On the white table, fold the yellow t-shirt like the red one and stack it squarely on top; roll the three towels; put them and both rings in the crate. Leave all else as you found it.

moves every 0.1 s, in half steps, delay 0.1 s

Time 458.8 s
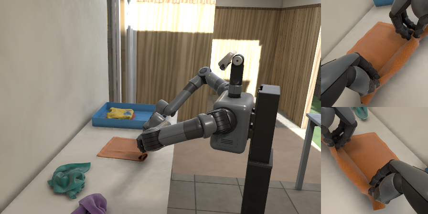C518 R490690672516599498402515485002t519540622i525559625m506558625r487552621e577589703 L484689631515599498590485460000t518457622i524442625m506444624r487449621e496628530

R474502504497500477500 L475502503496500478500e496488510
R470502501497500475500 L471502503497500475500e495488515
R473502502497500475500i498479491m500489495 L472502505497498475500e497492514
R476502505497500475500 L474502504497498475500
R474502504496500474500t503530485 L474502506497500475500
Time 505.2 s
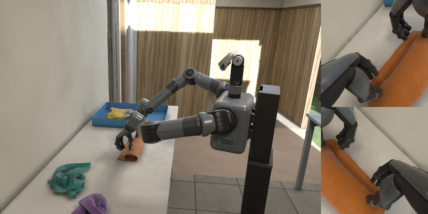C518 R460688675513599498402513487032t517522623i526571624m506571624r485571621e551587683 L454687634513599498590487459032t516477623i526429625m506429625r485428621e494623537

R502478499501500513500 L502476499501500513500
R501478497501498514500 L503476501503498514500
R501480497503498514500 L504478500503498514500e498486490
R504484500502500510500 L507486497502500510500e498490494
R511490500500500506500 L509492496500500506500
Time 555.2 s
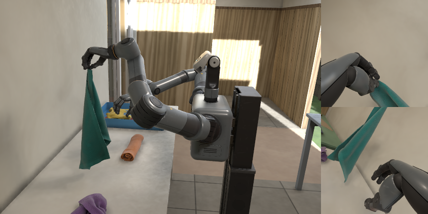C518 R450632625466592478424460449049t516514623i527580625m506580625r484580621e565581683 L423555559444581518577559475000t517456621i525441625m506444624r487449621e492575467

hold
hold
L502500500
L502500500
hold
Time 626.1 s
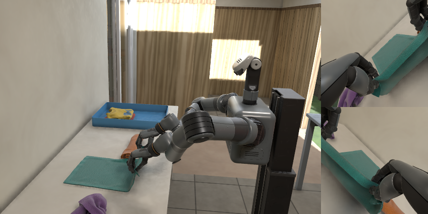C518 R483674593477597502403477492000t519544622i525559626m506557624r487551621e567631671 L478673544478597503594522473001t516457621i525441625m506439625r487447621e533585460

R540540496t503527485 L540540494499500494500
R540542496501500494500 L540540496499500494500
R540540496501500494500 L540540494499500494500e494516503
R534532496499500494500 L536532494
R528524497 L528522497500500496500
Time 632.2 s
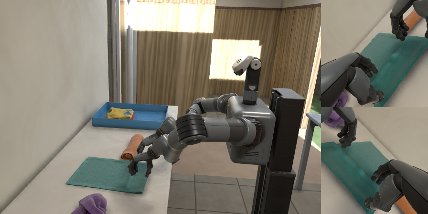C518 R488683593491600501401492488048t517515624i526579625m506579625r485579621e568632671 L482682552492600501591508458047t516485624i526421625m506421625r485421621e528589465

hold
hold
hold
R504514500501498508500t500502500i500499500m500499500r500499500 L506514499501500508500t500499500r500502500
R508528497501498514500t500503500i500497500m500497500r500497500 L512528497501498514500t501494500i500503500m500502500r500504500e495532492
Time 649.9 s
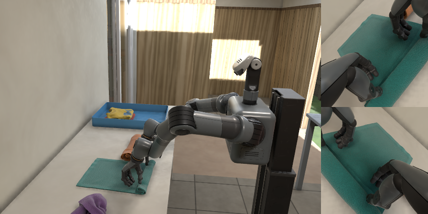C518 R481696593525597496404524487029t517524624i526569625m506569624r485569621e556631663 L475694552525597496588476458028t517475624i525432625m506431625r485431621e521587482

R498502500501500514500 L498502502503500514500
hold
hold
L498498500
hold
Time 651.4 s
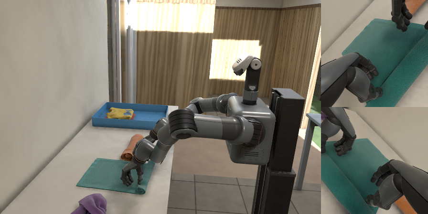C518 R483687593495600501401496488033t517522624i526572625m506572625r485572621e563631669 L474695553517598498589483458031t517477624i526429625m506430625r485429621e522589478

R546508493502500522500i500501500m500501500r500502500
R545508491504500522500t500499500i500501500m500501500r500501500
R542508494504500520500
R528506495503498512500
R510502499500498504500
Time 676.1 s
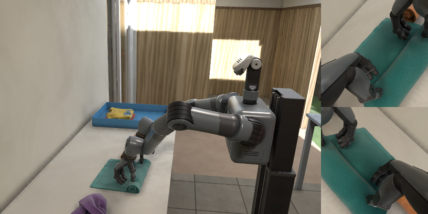C518 R473694594526597495404525488032t516523624i526571625m506571625r485571621e553631660 L466693554526597495587475457032t517477623i526429625m506429625r485428621e520586489

hold
hold
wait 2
R500502500
hold
Lt500501501
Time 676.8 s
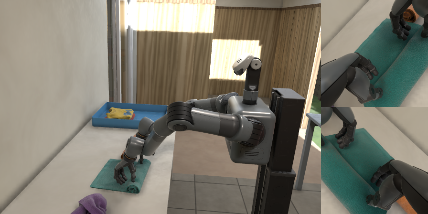C518 R473694594525597496404524488032t516522624i526571625m506571625r485571621e553631660 L466693554525597496587476457033t517478623i526429625m506429625r485428621e520586488

R500500502
hold
hold
R500486500501500510500 L502488500501498510500t500499500e506500477
R502474500504498520500m500499500 L506476499502498520500r500501500e509506457
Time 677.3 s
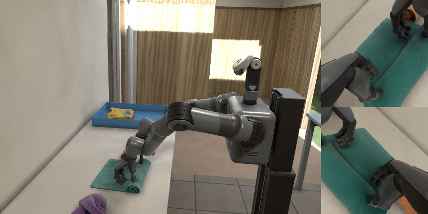C518 R473694594525597496404524488032t516522624i526571625m506571625r485571621e553631660 L466693554525597496587476457034t517479624i526429625m506429625r485428621e520586488

R504468498505498524500 L508470497504498522500t500498499e513508448
R504470498504498522500t500501500i500499500r500499500 L508470497504496522500i500501500m500501500
R502472498504496522500 L506472499505496524500
R504476502504498522500t500497500i500503500m500503500r500503500 L508476499502498522500t500503500i500498500m500498500r500497500
R520486498502498520500i500503500e524498520 L522486498502500520500i500497500m500497500
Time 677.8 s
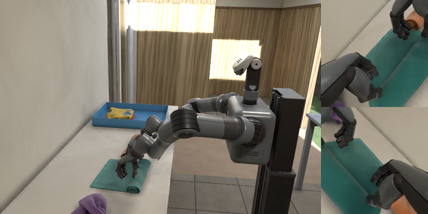C518 R473686594504600500401504487031t516523624i526571625m506571624r485571621e557630665 L467685553504600500591496459031t517477623i526430625m506429625r485429621e523588476

R536496496502500518500t500497500r500502500 L536496496502500520500
R544504493504500518500t501496500i500504500m500504500r500504500 L544502493504500518500t500505500i500496500m500496500r500496500
R546506493504500518500t501498500i500502500m500502500r500502500 L546504493504500518500t500503500i500498500m500498500r500498500
R543504491502500518500t500494500i501506500m500506500r499506500 L544504493502502518500t500506500i501494500m500494500r499494500
R540506494502500518500t500498500i500502500m500502500r500502500 L542506494502502518500t500502500i500498500m500498500r500498500e510520479
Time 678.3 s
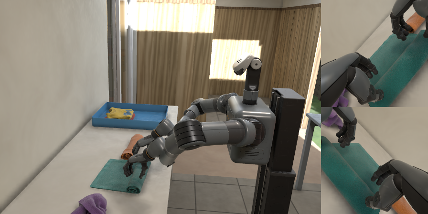C518 R482685593486599502402486486041t517518624i526576625m506576625r485576621e565633669 L476684552486599502590514460041t517482624i526425625m506424625r485424621e527594466

R528516497504500520500t500495500i500505500m500505500r500505500 L528516495502500520500t500505500i500495500m500495500r500495500
R514528499505500524500t500498500i500502500m500502500r500502500 L514528499505500524500t500502500i500498500m500499500r500499500
R504534500505500526500t500496500i500504500m500504500r500504500 L504534500505500526500t500504500i500496500m500496500r500496500
R502534498503498524500t500498500i500502500m500502500r500502500 L504532500503500524500t500502500i500498500m500498500r500498500
R504530500501498514500i500501500m500501500 L502528500501500514500
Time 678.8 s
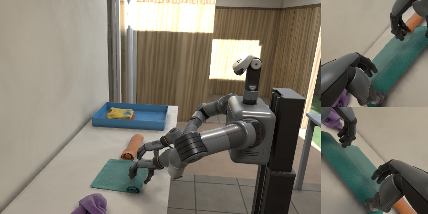C518 R486691592465594505407466486052t517513624i527581625m506581625r484582621e573640670 L481690551465594505585534460052t517487624i527419625m506419625r484419621e528604462

R504524500500500504500t500501500i500499500m500499500r500499500 L502524502t500499500i500501500m500501500r500501500
R500522500t500501500e498504498 L500522500t500499500
R498520500 L502520500500500498500
R498512500 L500514498
R502508502500500498500 Le498496502
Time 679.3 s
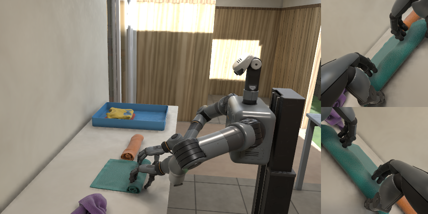C518 R487696592462592505408463485051t516513623i527581625m506581625r484581621e575644669 L481695551462592506584537460052t517487624i527419625m506419625r484419621e527611463

Rt501499500 Lt500501500
R498506500
Rt501497500
Rt501500500i500497500m500497500r500497500 Lt500498500i500503500m500503500r500503500
R498506500500500502500t501503500i500498500m500499500r501494500 L498506500500500502500t500497500i500502500m500501500r501506500
R498506500501500506500t501510499i500495499m500497499 L498506500500500504500t501489499i500506499m500503499
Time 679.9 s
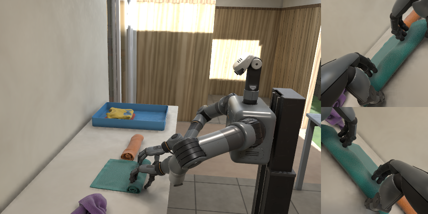C518 R487696592462592506408463485049t516515623i527580625m506580625r484580621e575644669 L481695551462592506584537460049t517486623i527420625m506421625r485421621e527610464

R496508500501500508500t502521497i499489499m500494499r500496500 L496506500501500506500t502479497i499512499m500506499r500505499
R496506500501500508500t502523495i499487498m500493498r500497500 L496504500501500508500t502477495i499514498m500508498
R498502502501500508500t503528491i499482496m500489498r500496500 L498502500501500510500t503472491i499518496m500511498r500505500
R500500502501500510500t502522492i499484496m500489498r501493500 L500502498501500510500t502479492i499516496m500511498r501507500
R500502500503500512500t501513495m500491499r501493500 L500502498501500510500t501489496m500509499r501507500
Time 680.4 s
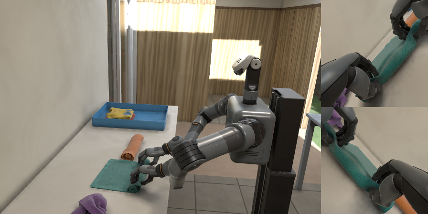C518 R486697592456589506411457485010t519542618i525566623m506570623r485573621e576646668 L480696552455589507581543461007t519457617i525435622m506431623r485428621e527613464

R498504502503500512500t501510497i499488498m500492499r501494500 L500504500501500512500t500495499i499509498r501506500
R498504502501500514500t501509497i499489498r500495499 L498506500501500514500t500496499i499509498m500506499r500505500
R500504502501500514500t501512496i499487497m500492498r500495499 L498504498501500514500t500495499i499510498m500506499r500505500
R500506502504500516500t501512496m500492498r500496500 L500504498502500516500m500506499e499516506
R500506500504500518500t500509497i499489497r500497500 L500506498502500518500r500503500
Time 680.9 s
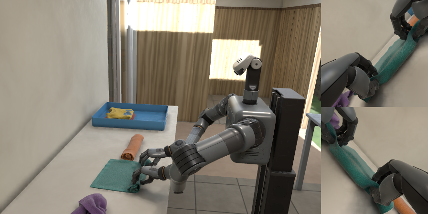C518 R486697592445583508417446484007t519542619i525564624m506566624r486564621e579649667 L480696552445583508575554461004t518457619i525437623m506435624r486437621e527617465

R498504500501500512500t500507498i499490497m500493498r500497500 Lt500496500i499508498r500503500
R498502502t499503500i499492498m500494499 L498504498500500504500t500500501i500506499m500504499
Rt499500500i499494498m500496499 Lt499503501i500504499r500502500
Rt499503499i499492498m500495499r500498500 Lt499499500i500506499m500505499r500502500
Rt501514494i499486495m500492497 Lt501488496i499511497m500507498
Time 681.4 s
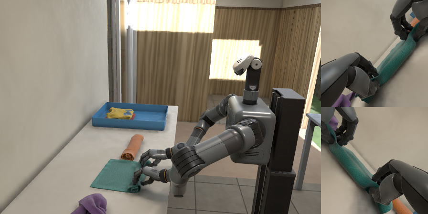C518 R486697592439579508421441483007t519541620i525564624m506565624r486561621e580651667 L480696552439579509571559462006t518459620i525438624m506436624r486440621e527620466

Rt502522489i499482493m500490496 Lt502478490i499517494m500510496
Rt502522489 Lt502478489i499517493m500510496r500502500
R500502500500500498500 L500502498500500498500t502478489i499518493m500511496
R504500500499502490500t502522490i499482494m500490496r500498500 L506500497499500488500
R512496499498502480500 L512498497496500478500r500502499
R516494498497500476500m500489496 L515496494495500474500t503478489i498519493m500511496r500503499e503468488
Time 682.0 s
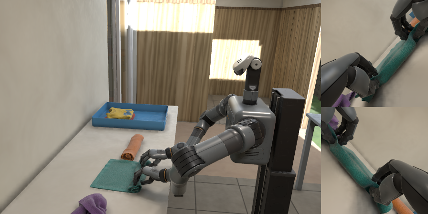C518 R486697592441581508419443484005t519542620i525563624m506564624r486560621e580651667 L480696552441581509573557462002t518457620i525439624m506438625r486442622e527619465

R518494498497500476500t502523489i498480493r500497499 L518494496495500476500e501468492
R516494498495500474500m500488496 L518494496495498476500m500512495e501468492
R516494498495500474500t502524488 L518494496495498474500t503477488i498520492r500502500
R520490498497500472500t503525487i498480492r500498500e483470512 L517490494495500470500
R524486497497500468500m500489496r500498500 L521486494497500468500
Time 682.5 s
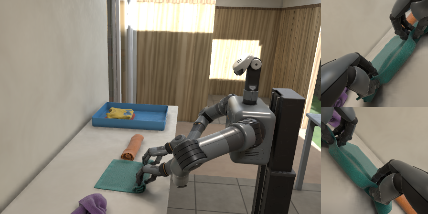C518 R491696591461592505409462485005t519541621i525562625m506563624r486558621e578646670 L485695551461592506583538460002t518457620i525439624m506439625r487444621e528611463

R526482495494500466500 L523484493496500466500t503476488
R524482495495502468500m500489496 L522484496494500466500
R508484499497502470500t502527487 L508484499495500470500
R490486503497500474500r500499500 L490484501495500476500m500512495r500502500e496456515
R482486502495500476500i498480492 L480486502496500478500
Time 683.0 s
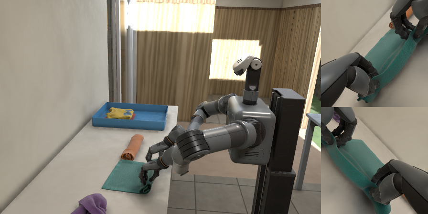C518 R497693591488599502402489487005t519540622i525561624m506561624r487557621e573638672 L491691550489599502591511459001t518457621i525440624m506439625r487444621e529600461

R482486502496502478500t503528486m500489496r500498500 L480488502496500478500
R490490501499500486500 L490492501499500486500t503475487
L498494500i498520492
Rm500489495
Rt503529485
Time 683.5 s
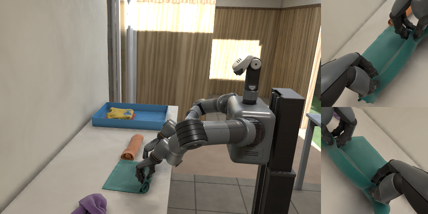C518 R495690591504600500401504487005t519540622i525561624m506561625r487555622e568634671 L489689550503600500591497458001t518457621i525440624m506440625r487446622e528593464

hold
R498500500500502498500 L498500500498500496500
R492494503497502490500 L490496501497500488500
R482490504496500480500 L482490502498502482500
R472492505495500476500 L474492505497502476500
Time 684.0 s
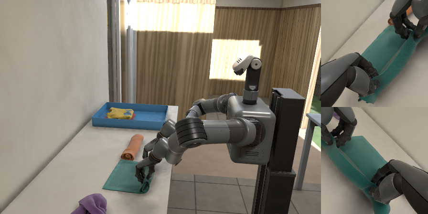C518 R494690591506600499401506487005t519540622i525561624m506560624r487555621e567633670 L488689550507600499591493459001t518458621i525440624m506440625r487446622e528591466

R468496503495500474500 L466498504495500474500
R466500506497502474500 L462500504495500474500t503474487
R466500506497502474500 L462500506495500474500e482476560
R466500506495502474500 L464500506495500474500r500501499e484488554
R466500506495500474500 L466500506495500474500m500512495e483510544
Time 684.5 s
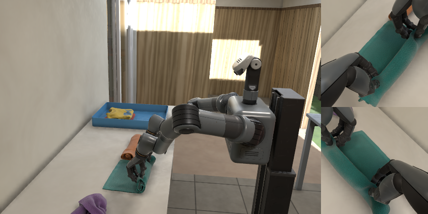C518 R487689592530595496405529488005t519539622i525560624m506560624r487555621e558630665 L480688551530595495586471458001t518458621i525440624m506440625r487446622e524583478

R470504505495500474500e465490470 L472504505495502474500e483528532
R474506503495500476500 L476508503495502474500i498520492r500501500
R476508503495502476500 L476510503495500474500
R476510505495502476500 L476512503495500476500t503473486
R476510505495500476500 L474512505495502476500r500502500
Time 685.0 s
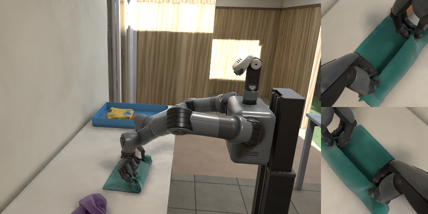C518 R480690593551586491414550487005t519538623i525559624m506560624r487555621e549629657 L473689553551585492576450459001t518458622i525441625m506441625r487446621e519591487

R476510505496500480500t503530485 L476510505496502480500r500501500
R478508504500500496500t501522491i499487496m500493498r500501500 L478506504500500496500t502482492i499514494m500508496r500499500
R482504502503500512500t499505498i500497499m500499500r500505500 L480504502503500512500t500498499i500504498m500502498r499494500
R488500503504500516500t498494501i500503501m500503501r499508500 L488502499502500516500t499510502i500497500m500497500r499493499
R492500503503500514500m500502500r499506500 L492500501501500514500i500498500m500499499r499494499
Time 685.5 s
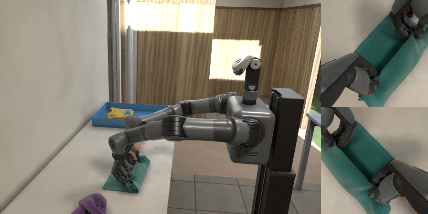C518 R474692594559580490419557486006t518537623i525559624m506560624r487556621e543629650 L467691554559580490571443459002t518459622i525441625m506440625r487445621e517599493

R492502501501500510500t498490500i501506500m500506500r499507500 L492500501501500512500t499514501i501494500m500495499r499492500
R492504501501500508500t499494500i500503500m500502500r500502500 L490502501501500508500t499508501i500497500m500497500r500496500
R492502501501500508500t500493500i501506500m500506500r499506500 L492502501501500506500t500507500i501494500m500494500r499493500e500492504
R492502501501500508500t500498500i500502500m500502500r500502500 L494502503503500508500t500502500i500497500m500497500r500497500
R492500503504500516500t500497500i500504500m500504500r500504500 L492500503504500516500t500502500i500496500m500496500r500496500
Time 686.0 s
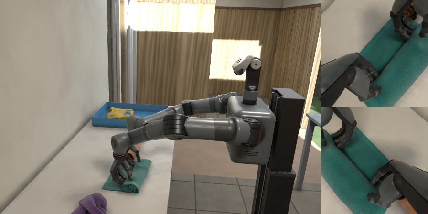C518 R471693595551586491414550487022t516527624i525565625m506565625r486565621e545630651 L464692554551585491576450459022t517474624i525435625m506435625r486435621e517597493

R494500503505500524500 L492500501503500524500m500497500r500497500
R496500500505500524500t500498500i500503500m500503500r500503500 L494498499503500526500t500502500i500498500
R494498501505500524500t500498500i500502500m500502500r500503500 L494498501505500524500t500503500i500497500m500497500r500497500
R492498501505500524500t501498500i500502500m500502500 L492500501505500524500
R494500501504500520500 L494500501504500520500e506474499
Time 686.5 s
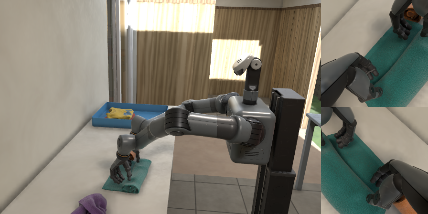C518 R469693595534594494406533488030t516524624i526570625m506570625r485570621e548631656 L462692554534594494584467457030t517476624i526430625m506430624r485430621e518591490

R496500500501500512500 L498500500503500512500
Rt500499500
hold
hold
R502486500503500510500 L500488500501500508500e504496483
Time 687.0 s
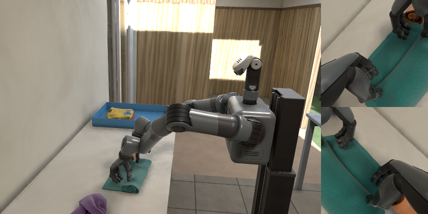C518 R467693595525597496404524488032t517522624i526571625m506571625r485571621e550631658 L461692555525597496587476457033t517478624i526429625m506428624r485428621e519588490

R502474500504500518500t500501500 L504474500502498518500i500501500m500501500r500501500e510494463
R504468500504498522500e516488522 L508466499505498524500
R504468500504498522500i500499500m500499500 L508468499505498524500t500499500i500499500m500499500
R502468500503498524500 L504470500504500522500i500501500m500501500
R504472500502500522500t500497500i500502500m500502500r500502499 L506474499504500520500t500502500i500498500m500498500r500497500
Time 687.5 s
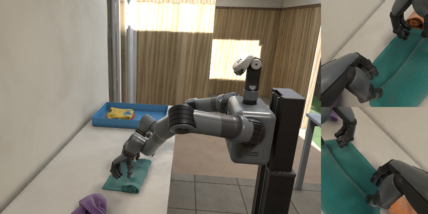C518 R467687595510599499401510488032t517523624i526571625m506571625r485571621e554630662 L461686555510600498590490458032t517478624i526429625m506429624r485429621e522587482

R520484498504500520500 L522484496504500520500
R538496494504500518500r500502500 L539496492502500518500t500503500i500497500m500497500
R547504491504500516500t500497500i500503500m500503500r500503500 L548502493502500516500t500504500i500497500m500497500r500497500
R548504493504500516500 L548502493504500516500t500502500r500498500
R548504493502500516500t500495500i500505500m500505500r500505500 L548504493504500516500t500504500i500496500m500496500r500496500e514520466
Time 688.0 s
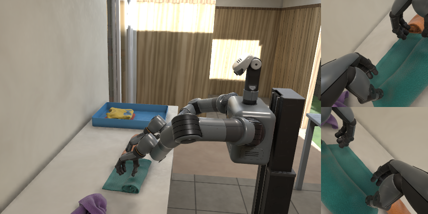C518 R473683594492600502401492488037t517520624i526573625m506573625r485574621e561632667 L467682553492600501590507458038t517480624i526426625m506426624r485426621e525591470

R548504493501500514500t500498500i500502500m500502500r500502500 L548506493502500516500t500502500i500498500m500498500r500498500
R548504493503500514500t500495500i500505500m500505500r500505500 L548504495502500516500t500506500i500495500m500495500r500495500
R544504493503500514500t500496500 L544502493501500514500
R528504495501498510500 L528502495501502508500
hold
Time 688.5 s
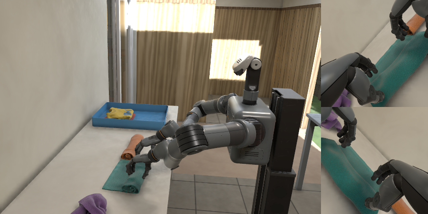C518 R485684592477597504403478488049t517514624i527580625m506580625r484580621e570636671 L479683552477597503588522459050t516486624i527421625m506420625r484420621e529597462

R500502500500500500500 L500502500500500500500
R498500500
hold
R500498500
hold
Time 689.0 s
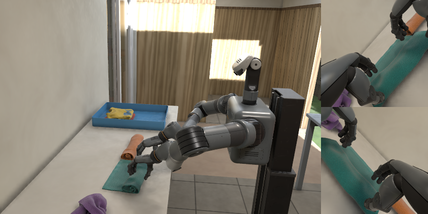C518 R487684592476597504404476487051t517513624i527581625m506581625r484581621e571637671 L480683551476597504588523458052t516488624i527420625m506419625r484419621e529598461

L500500502
hold
hold
hold
R492508501500502504500t500501500i500499500m500499500r500499500e496500496 L490506503500502504500t500499500i500501500m500501500
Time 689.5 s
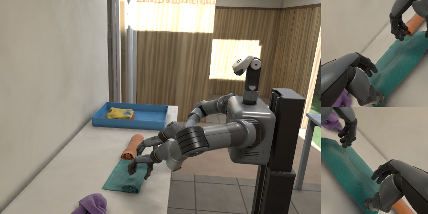C518 R487684592476597504404476487051t517513624i527581625m506581625r484581621e571637671 L480683552476597503588523458052t516488624i527420625m506419625r484419621e529598462

R482516504501502508500t500502500r500498500 L480516504503502508500t500498500i500501500m500501500r500501500
R476520503503502510500i500498500 L474520503503502510500m500502500
R478522502503502510500t500501500i500499500 L474520503501502512500m500501500r500502500
R488520501501502508500i500499500m500499500 L486520501t501495500i500502500m500501500r500501500
R498520502 L496520500500500504500t500499500i500501500r500501500e494512505
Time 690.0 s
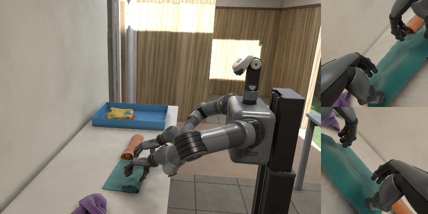C518 R481689593469595506405470488048t517515624i526579625m506580625r485579621e570639669 L475687552469595505585530457049t516486624i527420625m506421625r485421621e528603463

R502520502500500504500m500499500 L500520500502500504500e496514504
R500522500i500499500 L502522500t500501500m500501500
R500522500500500502500t500501500m500499500 L502522500500500502500
R500520500500500502500t500503500i500497500m500497500r500497500 L500518500t500498500i500503500m500503500r500503500
R502514500500500504500t500504500m500499500r501494500 L500514500500500504500t500494500m500501500r501506500
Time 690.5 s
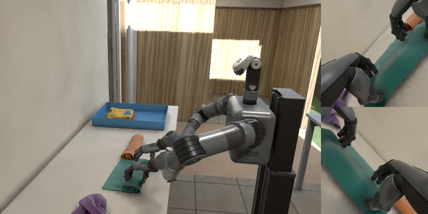C518 R481694593466594506406467489047t517515624i526578625m506578625r485579621e571643668 L475693553466594506584533457046t517484624i526422625m506422625r485421621e527607464

R502506500501500506500t501514498i499492499m500496499r501493500 L500506500501500506500t501483497i499509499m500504499
R500504500501500506500t502526494i499485497m500492498 L500502500501500506500t502472493i499515497m500508498r500505500
R498504500501500506500t503533489i498480495m500488497r500496500 L500502500501500506500t503468489i498519495m500512497r500505500
R500502500503500508500t502526491i499484496m500489498r500495500 L500502500501500508500i499515496m500511498r501506500
R502500500503500510500t501515495i499488497m500491499r501493500 L500502500503500510500t501488496m500508499r501506500
